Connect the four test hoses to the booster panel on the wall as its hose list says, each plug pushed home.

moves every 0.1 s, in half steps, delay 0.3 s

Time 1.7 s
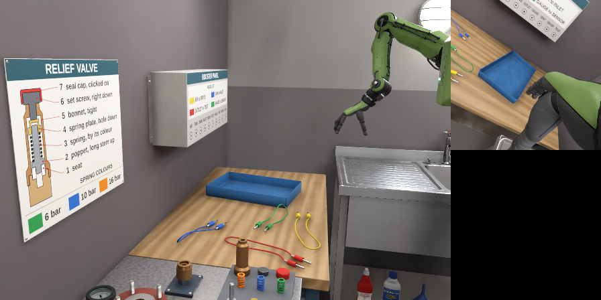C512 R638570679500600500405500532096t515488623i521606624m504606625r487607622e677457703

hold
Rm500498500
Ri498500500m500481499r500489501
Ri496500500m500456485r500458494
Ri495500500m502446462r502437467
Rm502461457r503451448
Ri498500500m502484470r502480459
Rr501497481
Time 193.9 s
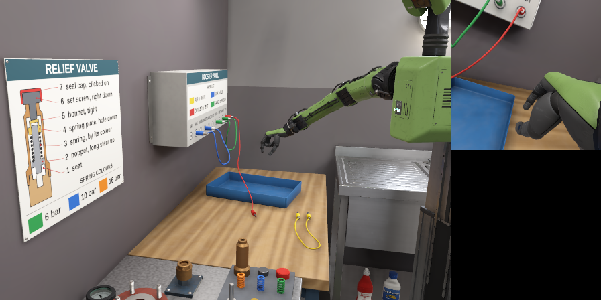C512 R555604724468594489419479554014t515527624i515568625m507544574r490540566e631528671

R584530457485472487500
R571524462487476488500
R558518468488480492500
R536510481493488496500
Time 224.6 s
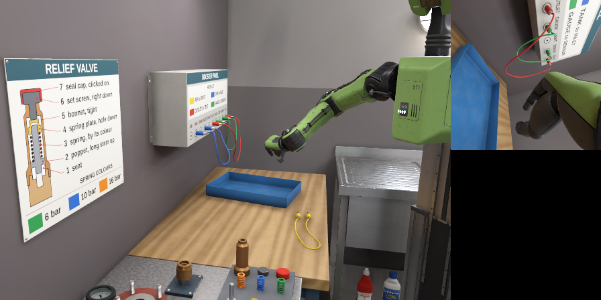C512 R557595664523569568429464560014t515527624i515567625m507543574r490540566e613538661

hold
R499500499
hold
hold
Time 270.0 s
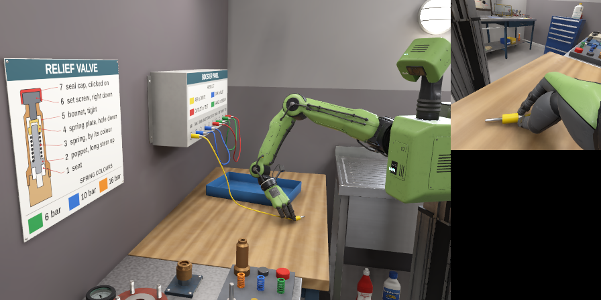C512 R566642611546589504515497401000t514538624i522548625m506545562r490543556e570539636

R486454507483532504500t505509498i500491496
R483466504487536502500t506509498i501494498m500500501r500500501
R479476503490538502500t506509498i501495498m500499502
R475484502492538503500r500499502
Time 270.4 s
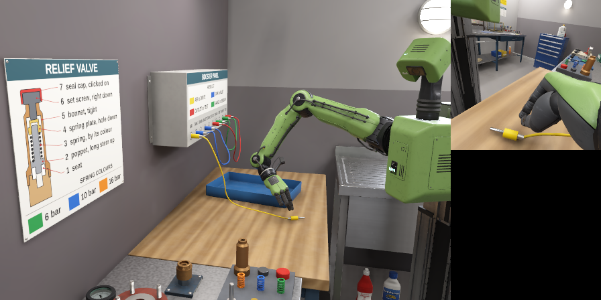C512 R564630612544589485504482402000t510540623i518546624m506545562r490543556e578536645

R473488500493538502500t506510497i501493497m500499502
R472490499493538502500t505504499i500497499m500501498r500501499
R469492499493538502500t505502500i500499500m501500500r500501500
R466496499493538502500i501499500m500500502r500499502
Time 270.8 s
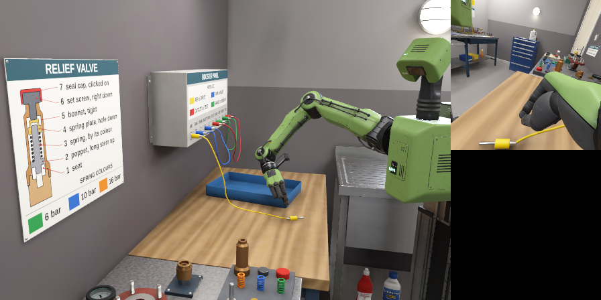C512 R559626612536588469479475406000t510541623i518548624m506544564r490542557e591539656

R466496499492538501500t505500500i501500500m500499504r500498503
R464498498490538502500i500501500m500499505r500498504
R462498498490538502500t504502499i500499499
R460500497492538501500m500500501r500500501
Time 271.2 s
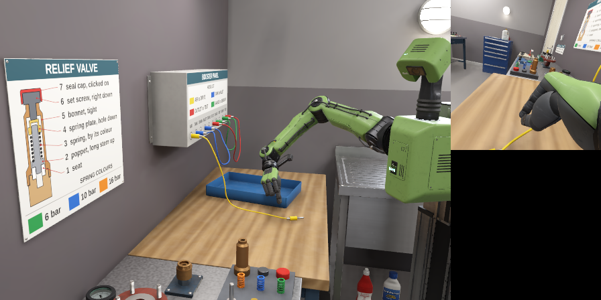C512 R552624611525586456454470416000t510541624i518549625m506544565r490542558e601544662

R459500498492538501500
R459502498492538501500
R460502497490538499500
R462502498490538499500
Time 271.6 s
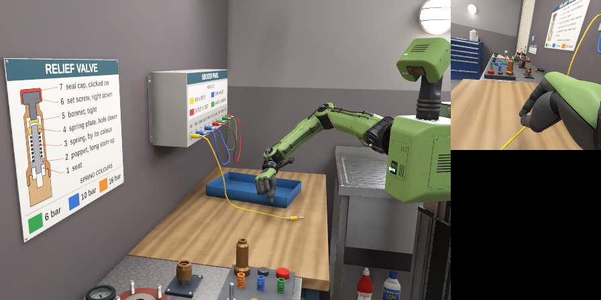C512 R544624611511583445434465434000t511540623i518549625m506544569r490541561e609551666

R460500500492538501500i501499500
R460500500492538501500t503501499
R462500498490538502500
R466502499490538502500
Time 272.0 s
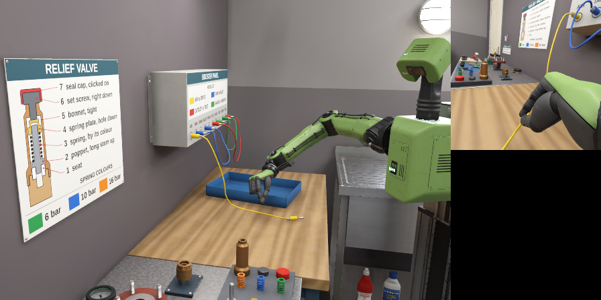C512 R535624610496579439419462456000t511541623i518549625m506544569r490541561e614559668

R467500501492538501500
R469498502490536499500
R480498501494522500500
R493500499497508500500
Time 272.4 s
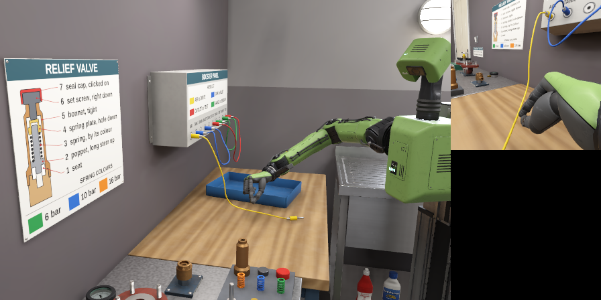C512 R526624610479575437411459482000t511540622i519549625m506544569r490541561e619568669

hold
hold
R486498501497516500500
R476496503494530500500
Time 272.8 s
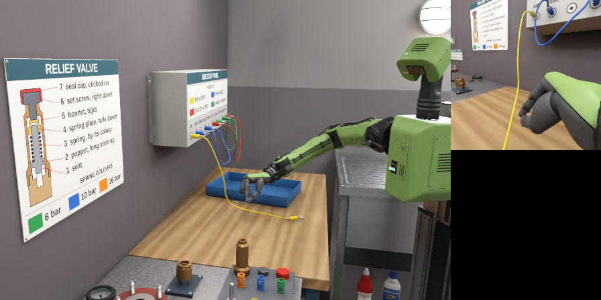C512 R523623611470572438409459496000t511540622i519549625m506544569r490541561e621573668

R473494503490538499500
R476492506490538499500
R479490506490538499500
R481490507490536499500
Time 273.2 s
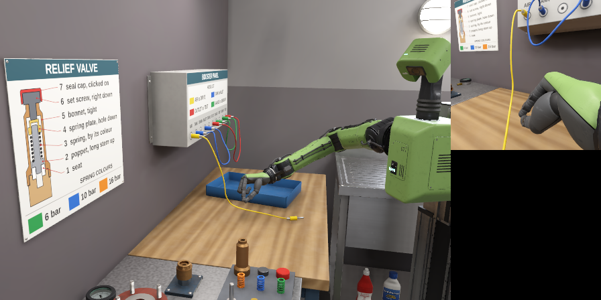C512 R519623611462571440409459509000t511540622i519549625m506544569r490541561e622576668

R482488508490536499500
R482488511490538499500
R485486511490538499500
R485484511490538499500
